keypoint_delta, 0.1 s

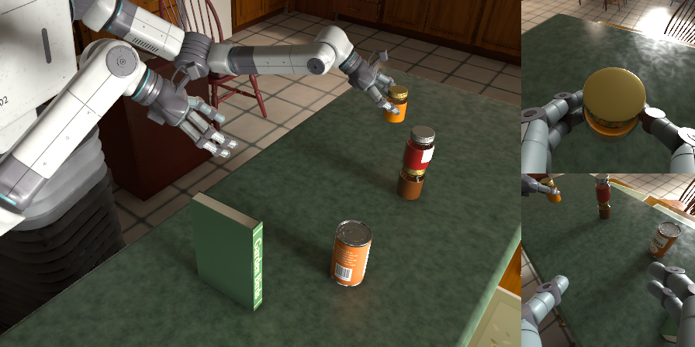R -72 471 737, 75 64 16, 21 0 -98, 91, tips 0 -55 146, 12 53 147, -12 53 147. L 358 603 1084, 77 59 -24, -29 0 -96, 49, tips 0 37 145, 12 -28 146, -12 -30 146. Camera 709, 0 61 79, 100 0 0

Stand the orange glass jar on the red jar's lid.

R500500500499501504501501495t500499500i500500500m500500500 L500450479500501509495501480t500467490i500524492m500526492
